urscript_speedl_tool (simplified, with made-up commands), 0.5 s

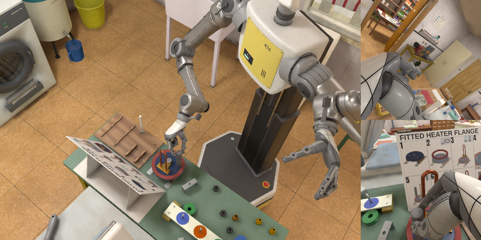R 29 1400 755, 23 80 -55, -91 -1 -40, 10, tips 16 32 134, 17 68 135, 7 48 68, -11 47 60. L 346 847 393, -81 22 -55, -57 -5 82, 104, tips 9 10 133, 25 -112 135, 6 -113 135, -11 -113 131. Base. Camera 2363, 2 83 55, 100 -3 0

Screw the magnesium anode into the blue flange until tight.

right: speedl(in_tool([0.000, -0.003, 0.000, -0.50, 0.00, 0.67]), a=5)
right: rq_move(255)
right: set_thumb([-0.001, -0.002, 0.000])
right: set_index([0.000, 0.000, 0.000])
right: set_middle([0.000, 0.000, 0.000])
right: set_ring([0.000, 0.000, 0.000])
left: speedl(in_tool([0.000, 0.000, 0.001, 0.00, 0.00, 0.00]), a=5)
left: rq_move(0)
left: set_thumb([0.000, 0.000, 0.000])
left: set_index([0.000, 0.000, 0.000])
left: set_middle([0.000, 0.000, 0.000])
left: set_ring([0.000, 0.000, 0.000])
set_base([0.000, 0.000, 0.000])
